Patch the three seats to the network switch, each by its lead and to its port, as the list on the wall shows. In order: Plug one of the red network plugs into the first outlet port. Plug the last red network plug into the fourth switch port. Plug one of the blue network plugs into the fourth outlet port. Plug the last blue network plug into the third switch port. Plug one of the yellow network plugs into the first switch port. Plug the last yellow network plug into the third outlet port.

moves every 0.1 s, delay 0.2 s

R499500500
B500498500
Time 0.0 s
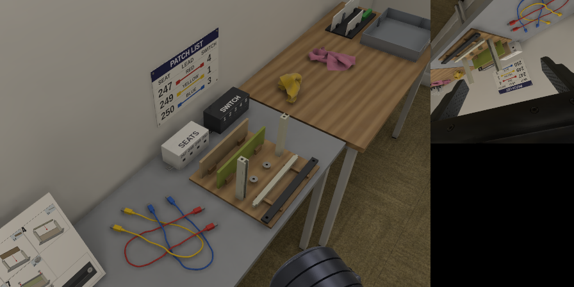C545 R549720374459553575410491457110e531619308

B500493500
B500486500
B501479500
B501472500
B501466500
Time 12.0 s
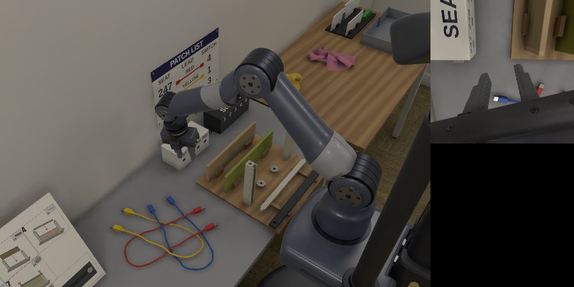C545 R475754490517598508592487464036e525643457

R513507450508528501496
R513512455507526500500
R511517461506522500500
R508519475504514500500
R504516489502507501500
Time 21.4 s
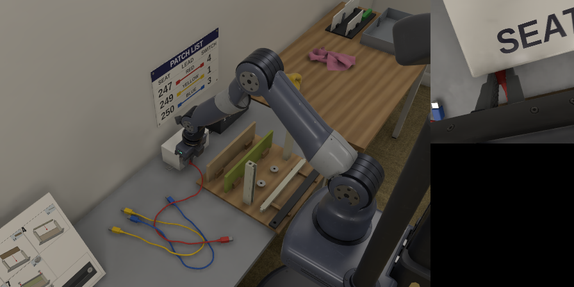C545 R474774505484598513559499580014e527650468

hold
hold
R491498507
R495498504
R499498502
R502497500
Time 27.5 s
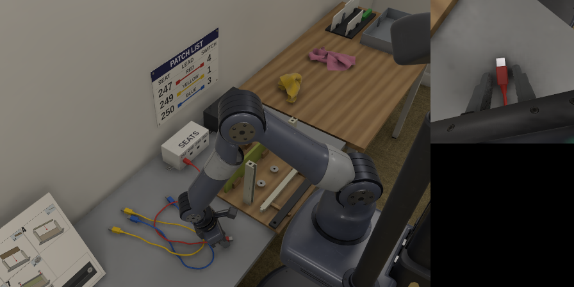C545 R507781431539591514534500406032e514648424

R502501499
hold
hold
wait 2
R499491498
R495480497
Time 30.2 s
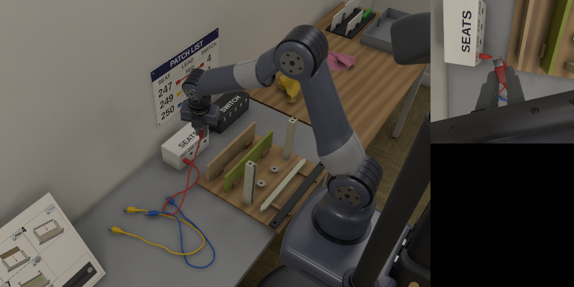C545 R489731500500598521598503483014e547624450

R529504548503479503500
R530504548504478503500
R530505547505478503500
R530505547505479503500
R529504547506479502500
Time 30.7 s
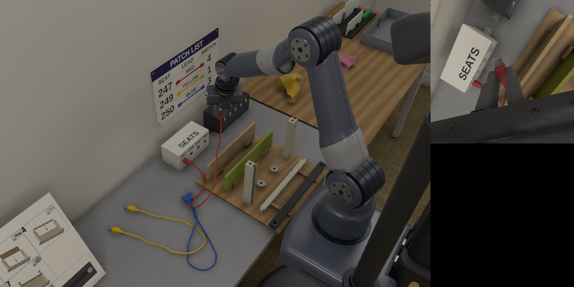C545 R503733526486596523597509523014e555624461

R530504548507479502500
R529504547507480503500
R529504547508480503500
R529507546508480502500
R528511545509480502500
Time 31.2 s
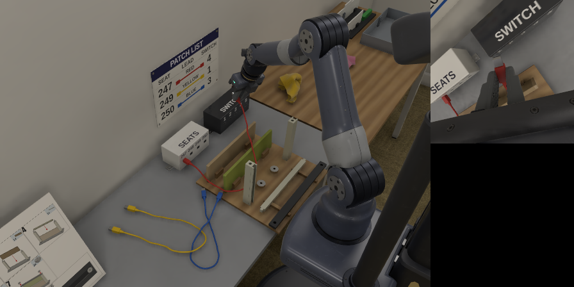C545 R518735552471592525581509557014e564629475

R523521537508484502500
R517529527506488501500
R509528515504493500500
R504522505
R501510500
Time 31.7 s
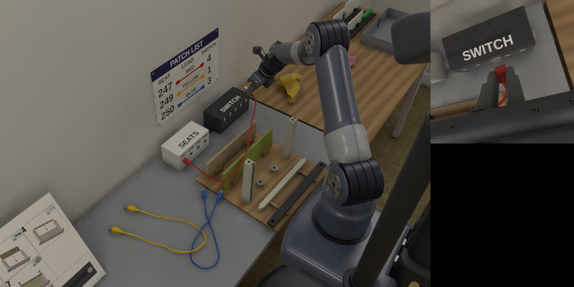C545 R530747572461588526561504579014e571640491

R501503499501500500500
hold
R500499500
R500498499
R498491494501500500500
R496482488502500501500
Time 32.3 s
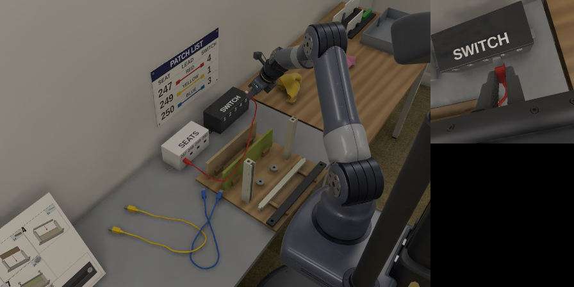C545 R531751572461588527561502579014e571644494

R494472481502500502500
R492463475502499502500
R490457470502499502500
R489456468502500503500
R488456467502500503500
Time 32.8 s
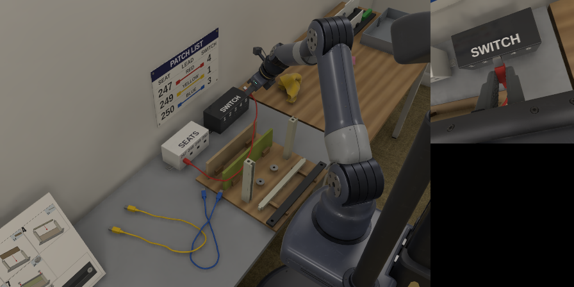C545 R528739565459586530560501580014e571634485

R487458466502499503500
R486460465502499503500
R485461464502500503500
R484462463502500503500
R482463462502500503500
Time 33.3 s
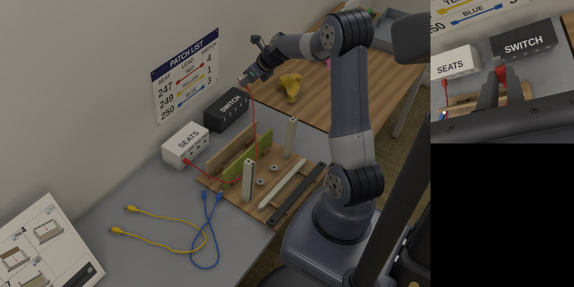C545 R522716547454582533560501580014e574619463

R481466462502500503500
R481467462502499503500
R480466465502499503500
R479466468502500503500
R479467472502500503500
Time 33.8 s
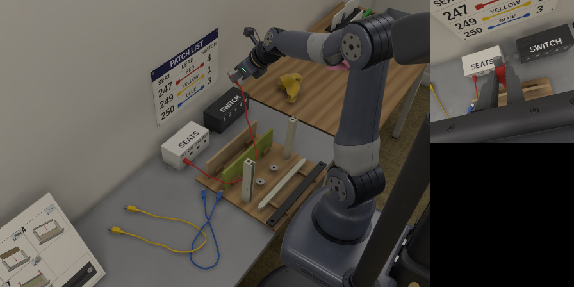C545 R512697527450578537560501580014e579612440

R480466475501500503500
R479466479501500503500
R479466482502500502500
R479466485502499502500
R479466487501499502500
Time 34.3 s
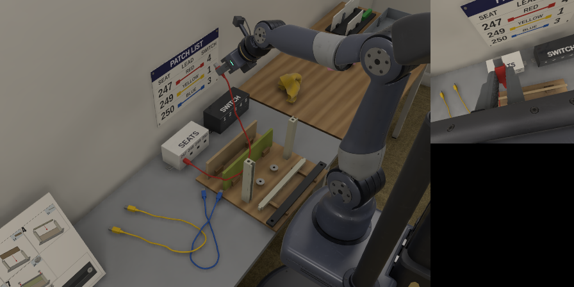C545 R502680513446575539560501580014e586610428

R479468490501500502500
R480469491501500502500
R485475493501500502500
R489481495
R495490498
